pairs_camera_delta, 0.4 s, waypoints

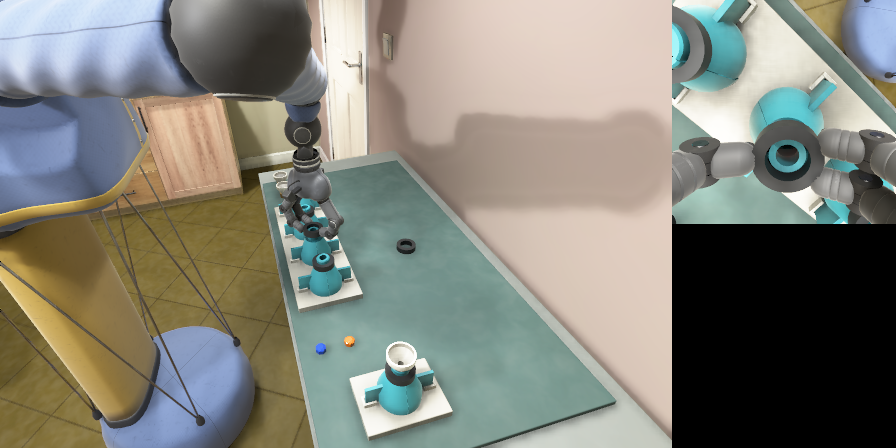R -53 18 954, 6 82 57, -81 -30 51, 38, tips 0 -30 159, 15 31 160, -15 30 160. Base. Camera 668, -6 -82 -58

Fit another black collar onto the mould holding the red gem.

position x=+1 y=+13 z=+9 rotation rx=-0.3 ry=+0.2 rz=-0.2 grip=-15 thumb thumb_x=+0 thumb_y=+10 thumb_z=-4 index index_x=+0 index_y=-9 index_z=-3 middle middle_x=+0 middle_y=-7 middle_z=-2 | base forward=+0 left=+0 turn_left=+0.0
